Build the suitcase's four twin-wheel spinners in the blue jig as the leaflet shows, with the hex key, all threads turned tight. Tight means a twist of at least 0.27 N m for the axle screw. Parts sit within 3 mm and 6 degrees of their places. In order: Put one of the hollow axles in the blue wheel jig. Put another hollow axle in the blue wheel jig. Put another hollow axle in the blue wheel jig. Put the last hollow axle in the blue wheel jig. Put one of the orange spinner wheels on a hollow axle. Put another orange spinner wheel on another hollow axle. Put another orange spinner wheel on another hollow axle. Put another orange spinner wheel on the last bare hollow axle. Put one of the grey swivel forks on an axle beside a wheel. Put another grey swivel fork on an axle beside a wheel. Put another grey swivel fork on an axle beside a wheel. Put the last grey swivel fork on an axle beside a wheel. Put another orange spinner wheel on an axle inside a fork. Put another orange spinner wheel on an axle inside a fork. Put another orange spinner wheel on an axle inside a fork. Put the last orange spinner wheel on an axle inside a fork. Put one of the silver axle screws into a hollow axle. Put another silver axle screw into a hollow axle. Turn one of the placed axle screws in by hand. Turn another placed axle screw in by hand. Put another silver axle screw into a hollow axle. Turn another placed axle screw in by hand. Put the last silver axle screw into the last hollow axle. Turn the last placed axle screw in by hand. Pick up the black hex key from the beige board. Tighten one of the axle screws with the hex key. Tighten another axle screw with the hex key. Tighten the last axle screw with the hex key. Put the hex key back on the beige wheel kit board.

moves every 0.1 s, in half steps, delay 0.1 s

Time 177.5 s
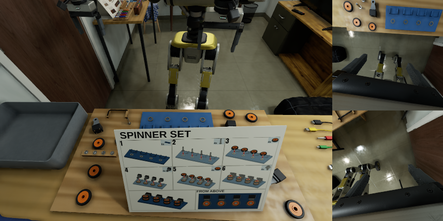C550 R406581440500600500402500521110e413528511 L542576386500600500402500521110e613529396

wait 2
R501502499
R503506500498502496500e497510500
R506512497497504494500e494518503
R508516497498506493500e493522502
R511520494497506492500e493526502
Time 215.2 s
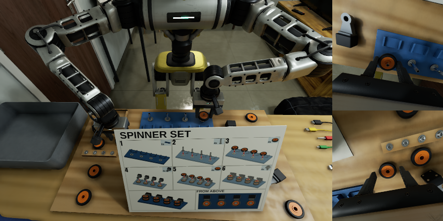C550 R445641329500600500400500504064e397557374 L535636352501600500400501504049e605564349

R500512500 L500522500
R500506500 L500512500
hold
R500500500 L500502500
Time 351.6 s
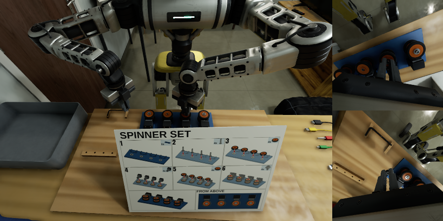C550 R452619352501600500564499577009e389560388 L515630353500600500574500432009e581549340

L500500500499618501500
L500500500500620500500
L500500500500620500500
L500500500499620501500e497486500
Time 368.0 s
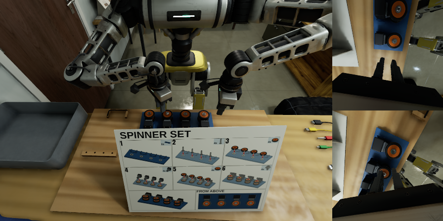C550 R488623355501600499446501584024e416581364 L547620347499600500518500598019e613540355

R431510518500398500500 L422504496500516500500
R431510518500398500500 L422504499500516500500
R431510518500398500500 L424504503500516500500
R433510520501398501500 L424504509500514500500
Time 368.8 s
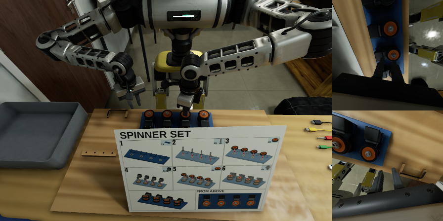C550 R457627363501600500416501446024e390566389 L513622348500600500540500591019e580542340

R433512520500400500500 L438504519500512500500
R440514515500410500500 L448504515500510500500
R451518512499426501500 L458502513499510501500
R468520508499448501500 L471500508
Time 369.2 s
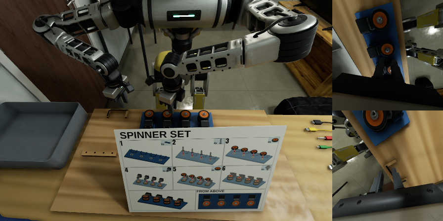C550 R443629367501600501471501404024e384559405 L499623352501600500549499587019e566544339

R482518505500472500500 L482500505500504500500
R493514502500488500500 L489502503
R497506500
L500500500
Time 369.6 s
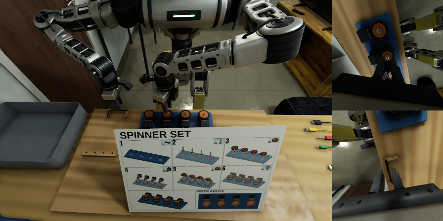C550 R439633368501600501496501400024e383557409 L495623354501600500552499585019e561545339

hold
hold
hold
R500504500 L500502500501498501500
R500510500 L500506500500496503500
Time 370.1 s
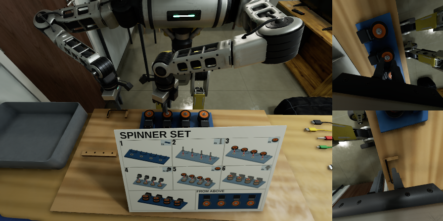C550 R439633368501600501497501400024e383557409 L495623354500600500552500586019e561545339

R499522501499500501500 L500514500499494501500
R499530501 L501518499500494500500
R499534501 L499520499500494500500
R500530500 L499520499
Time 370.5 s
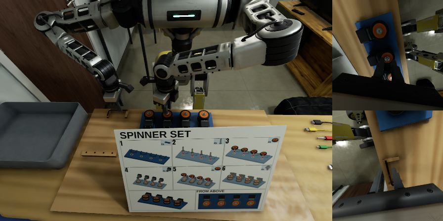C550 R438637368500600500497500400024e384559408 L495625354499600500549500587019e561546339

R500520500 L500516500
R500512500 L501510501
hold
L500502500
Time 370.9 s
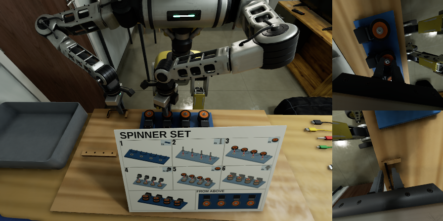C550 R438642368500600500497500400024e384560407 L495629353499600500547500588019e561548339

hold
hold
L500500500500534500489
L500500500500570500500
L500500500499596501497
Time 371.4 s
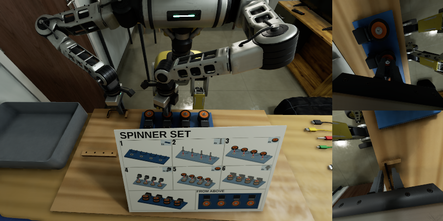C550 R438642368500600500497500400024e384561407 L495629353499600500555500583009e561548339

L500500500499610501500
L500500500497618500500e493490502
L500500500497620500500
L499500501499620501500
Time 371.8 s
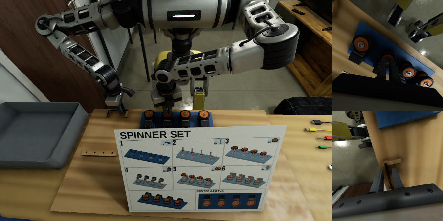C550 R438642368500600500497500400024e384561407 L495629353499600500598501521009e561548339

L500500500500620500500
L499500501500620500500
L499500501499620501500
L500500500499620501500
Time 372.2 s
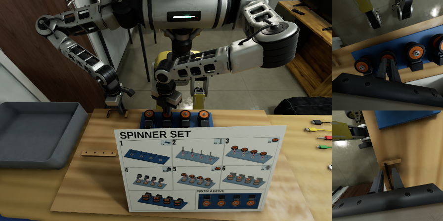C550 R438642368500600500497500400024e384561407 L495629353499600500579501438008e561547339

L500500500499618501500e500494500
L500500500500618500500
L500500500499620501500
L500500500499620501500
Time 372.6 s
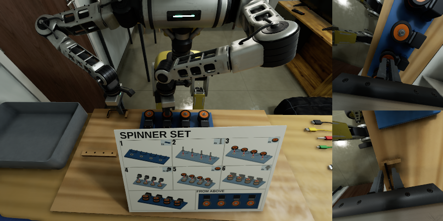C550 R438642368500600500497500400024e384560407 L495629353499600501503501400008e561547339

L500500500499620501500
L500500500500620500500
L500500500500620500500
L500500500499620501500
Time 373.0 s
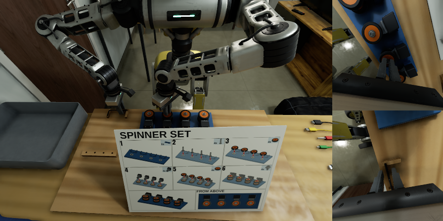C550 R438642368500600500497500400024e384561407 L495629353499600501425500434008e561547339

L500500500499618501500e493494502
L500500500499618501500
L500500500499620501500
L500500500500620500500
